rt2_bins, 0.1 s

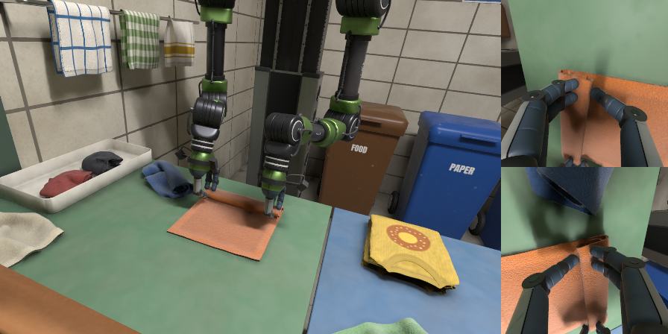R 360 -89 840, -32 0 -95, -95 0 32, 17, tips 0 -18 145, 12 16 147, -12 17 146. L 359 117 837, -31 0 -95, 95 0 -31, 17, tips 0 18 145, 12 -17 146, -12 -17 146. Base. Camera 1011 264 1273, -86 -29 -43, -36 93 8

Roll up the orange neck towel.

0 126 128 132 127 116 128 223 128 128 128 128 128 128 128 128 128 126 128 132 127 116 128 232 128 125 127 128 130 127 128 130 127 128 128 128
